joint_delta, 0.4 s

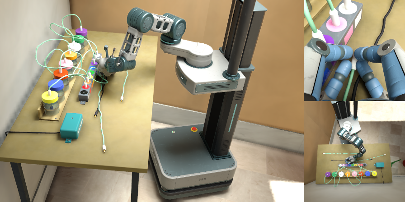R joints 34 -68 59 105 61 31 -135, 546 -174 25, 10 -83 -54, -75 30 -59, 14, tips 0 -17 155, 13 0 154, 0 16 155, -19 0 156. Torso joints 581. Base. Camera 734 1453 1049, -23 -76 -61, -97 24 6

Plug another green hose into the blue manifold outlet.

R503486466530503509501486t500501499i497500499m500495498r508500497 B500500500
